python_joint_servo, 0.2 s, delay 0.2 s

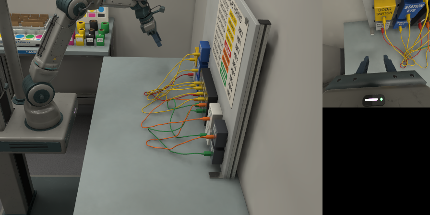R joints -26 23 18 85 -31 55 56, 572 333 205, 47 0 -88, 0 -100 0, 44. Torso joints 444. Base. Camera 494 -1257 968, 5 81 -59, 100 -3 4
arm.servo_j([-0.458, 0.408, 0.315, 1.479, -0.549, 0.961, 0.969])
arm.gripper.move(0.044)
torso.move(0.444)
base.move(0.000, 0.000, 0.000)

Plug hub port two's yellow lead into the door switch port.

arm.servo_j([-0.556, 0.340, 0.376, 1.525, -0.440, 1.123, 1.049])
arm.gripper.move(0.056)
